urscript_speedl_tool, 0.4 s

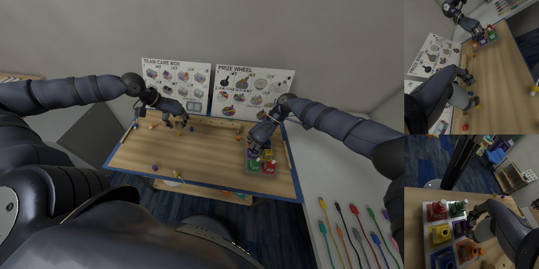R 248 526 327, -1 100 0, -77 0 -63, 21, tips 15 28 125, 24 64 126, 7 64 126, -10 40 66, -21 39 60. L -109 433 383, 0 100 0, -98 0 -21, 34, tips 15 -22 124, 23 -71 125, 6 -71 125, -10 -40 66, -21 -40 59. Base. Head 23 53. Camera 627, 0 79 61, 100 0 0

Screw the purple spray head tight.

speedl(in_tool([-0.002, 0.000, 0.005, 0.01, 0.01, 1.45]), a=5) # right
rq_move(248) # right
set_thumb([0.006, 0.058, -0.023]) # right
set_index([-0.005, -0.028, -0.011]) # right
set_middle([-0.003, -0.024, -0.012]) # right
set_ring([0.000, 0.000, -0.010]) # right
set_little([0.002, 0.004, -0.010]) # right
speedl(in_tool([-0.001, 0.001, 0.000, 0.00, 0.00, 0.00]), a=5) # left
rq_move(164) # left
set_thumb([0.000, 0.000, 0.000]) # left
set_index([0.000, 0.000, 0.000]) # left
set_middle([0.000, 0.000, 0.000]) # left
set_ring([0.000, 0.000, 0.000]) # left
set_little([0.000, 0.000, 0.000]) # left
set_base([0.000, 0.000, 0.000])
set_head([0.00, 0.00])
